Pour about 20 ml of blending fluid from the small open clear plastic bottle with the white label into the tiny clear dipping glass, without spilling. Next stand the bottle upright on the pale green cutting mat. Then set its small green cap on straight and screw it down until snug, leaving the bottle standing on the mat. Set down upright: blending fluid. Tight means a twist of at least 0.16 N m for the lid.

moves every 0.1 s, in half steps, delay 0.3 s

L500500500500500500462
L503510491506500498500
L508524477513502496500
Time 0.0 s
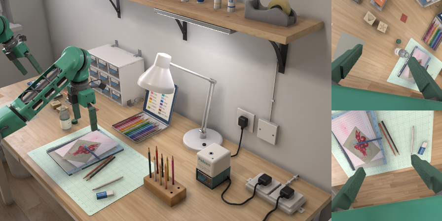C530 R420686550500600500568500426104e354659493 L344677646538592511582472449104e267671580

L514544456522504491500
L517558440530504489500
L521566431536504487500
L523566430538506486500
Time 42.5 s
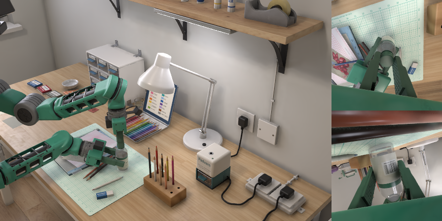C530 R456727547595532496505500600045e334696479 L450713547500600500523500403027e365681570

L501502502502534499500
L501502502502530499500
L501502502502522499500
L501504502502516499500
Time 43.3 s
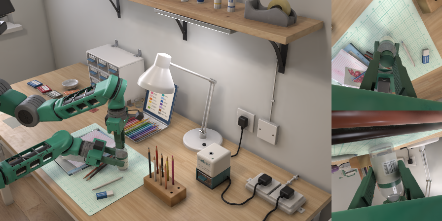C530 R456727547595532495505500600045e334696480 L450713548500600500479500402027e365683570

hold
R499500498500502500525 L500500500500498500523
hold
hold
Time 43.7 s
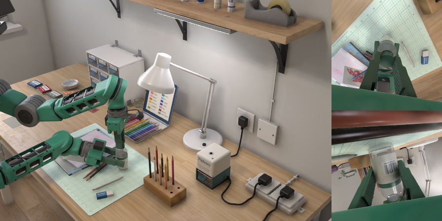C530 R456727547595531496504500600045e334696479 L450713548500600500482500402027e365683570

hold
hold
hold
hold
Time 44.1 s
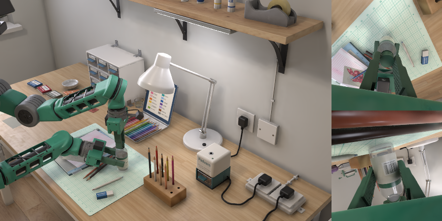C530 R456727547595532496505500600048e334696479 L450713548500600500482500402028e365683570

hold
R498498501 L498498499
R488496502 L491488498
R473490502 L484478496
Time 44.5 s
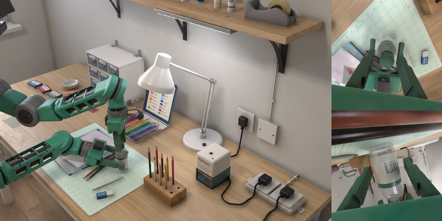C530 R456727547595532495505500600070e334696480 L450713548500600500483500401050e365683570

R456488501500498500500 L475464495
R446482500500494500500 L465454490
R434482497500486500500 L459448483
R432480496499480498500 L458450479
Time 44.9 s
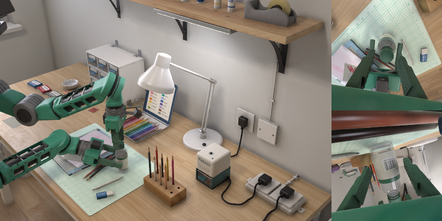C530 R452726547595531495505499600070e332696479 L448710547500600500483500401050e364682570

R437484492498478499500 L463458482
R454486493499480498500 L473468485
R477490499e479500473 L486482494e482466501
R492498500500496500500
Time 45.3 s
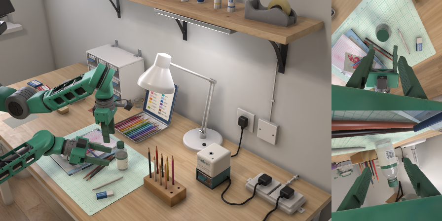C530 R439722547595531505495500600070e324697469 L440700544500600500483500401050e358674570

L501500502
hold
hold
hold
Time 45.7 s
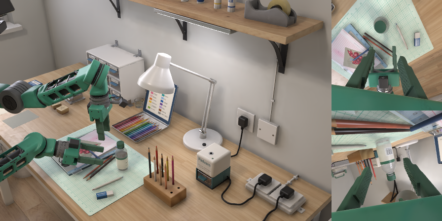C530 R435721546594531512488500599070e319696462 L438697543500600500483500401050e354668571

hold
hold
hold
hold
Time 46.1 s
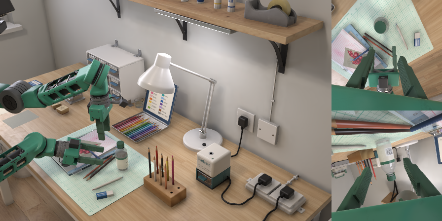C530 R435721546594531512488500599070e319696463 L438696543500600500483500401050e354667571

hold
hold
hold
hold
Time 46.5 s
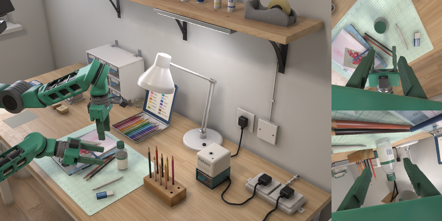C530 R435721546594531512488500599070e319696463 L438696543500600500483500401050e354667571

hold
hold
hold
hold
